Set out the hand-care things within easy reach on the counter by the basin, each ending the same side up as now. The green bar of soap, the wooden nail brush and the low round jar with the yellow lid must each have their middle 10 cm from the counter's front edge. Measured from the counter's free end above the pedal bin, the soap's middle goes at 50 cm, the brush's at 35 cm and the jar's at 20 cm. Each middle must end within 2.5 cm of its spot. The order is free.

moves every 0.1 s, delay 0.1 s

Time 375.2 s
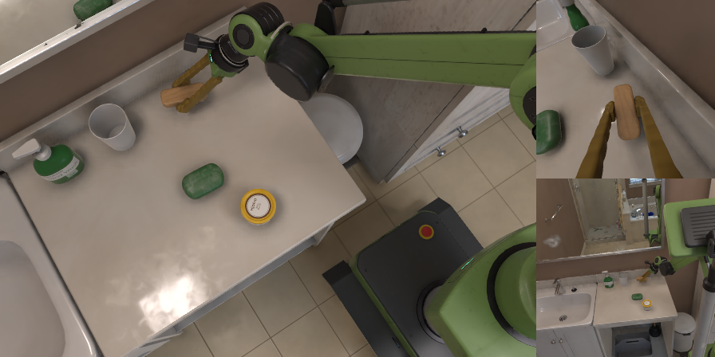C575 R453743357438577487479500598034e580607296

hold
hold
R500498499
R500498497
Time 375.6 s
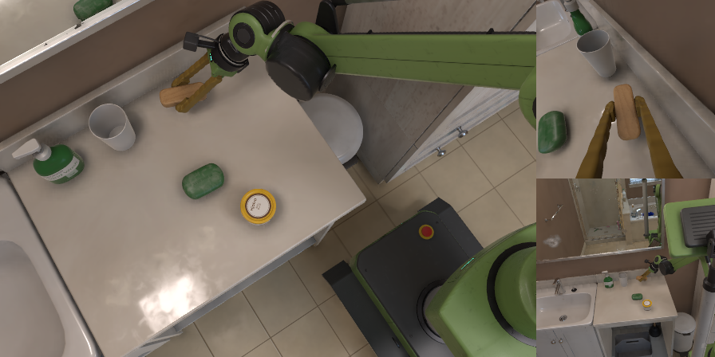C575 R453742356438577487479500598034e580607295

R501496490500499500500
R503492480
R504488466500498501500
R505485456500496501500
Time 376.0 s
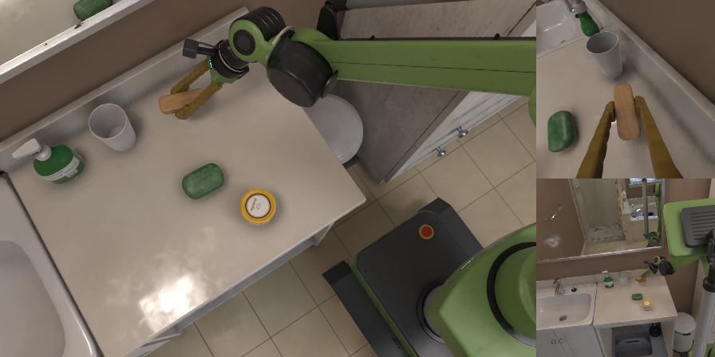C575 R453740348438577486477500597034e583604291

R505484451500495500500
R505485449500495500500
R505488448499494500500
R506492448499494500500
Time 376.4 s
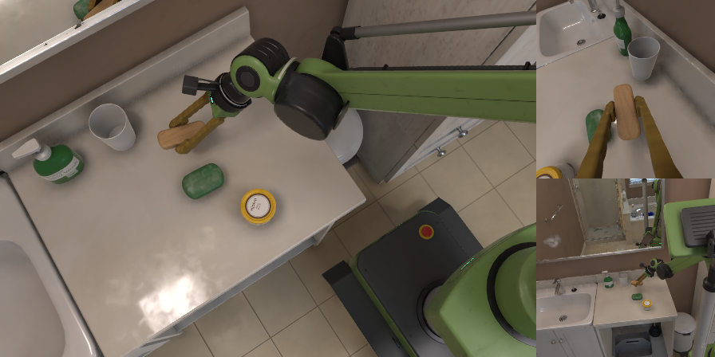C575 R455734326439577481470499595034e589598280

R506497448499494500500
R505501448500494500500
R505506449500494500500
R505511449499494500500
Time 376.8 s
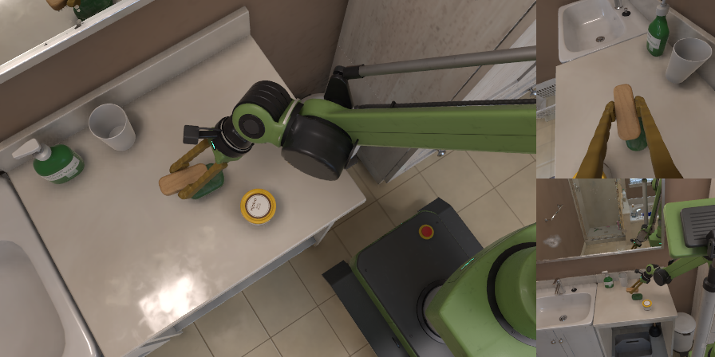C575 R457735303441577477462499593034e592596273

R505515450499494500500
R505518452499495500500
R505523458499496500500
R504526467500497500500
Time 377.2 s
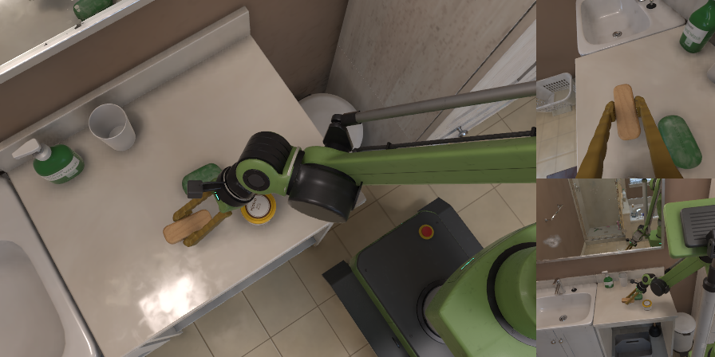C575 R459743283442576472456499590034e587597269

R502523481500498499500
R502516493500499499527
R501508499
hold
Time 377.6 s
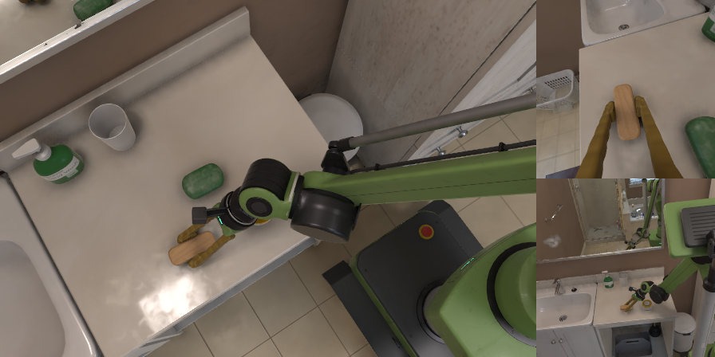C575 R459751278442577471454499589040e581600269

hold
R500499499
hold
hold
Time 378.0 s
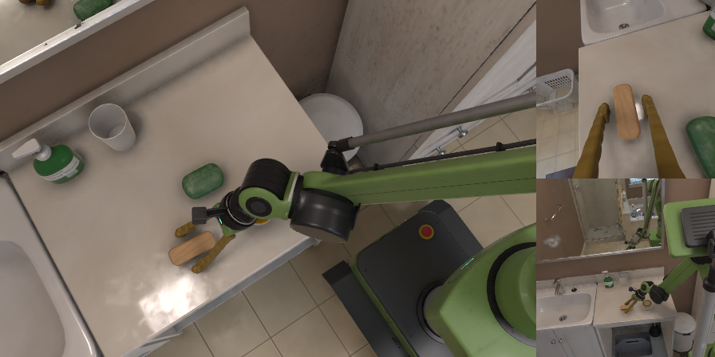C575 R459751278443577471454499589061e581600269

hold
R505490501
R510480506500500500513
R514474519
R514476534500499500526
